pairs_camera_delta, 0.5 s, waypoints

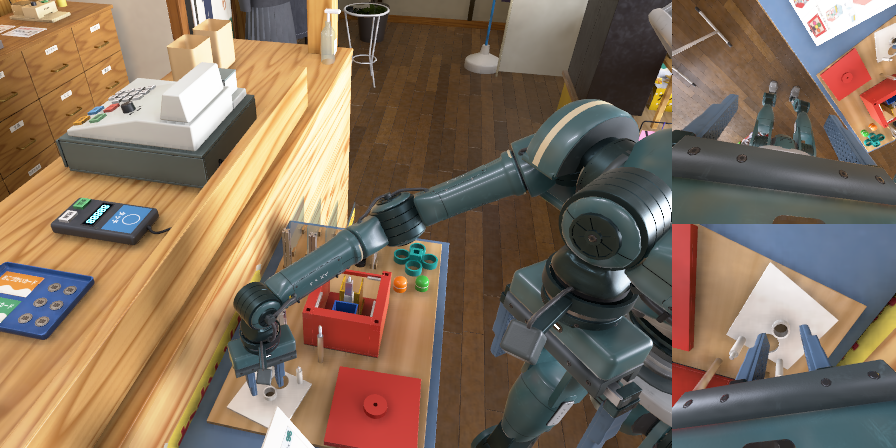R -131 299 954, -1 80 60, -92 23 -33, 40. L 202 161 496, -1 79 61, -42 -55 72, 110. Base. Camera 876, 1 -79 -61

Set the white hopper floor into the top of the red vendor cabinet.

R: position x=+3 y=+22 z=+22 rotation rx=+0.5 ry=+0.5 rz=+0.2 grip=-40 | L: position x=+0 y=+0 z=+0 | base forward=+0 left=+0 turn_left=+0.0
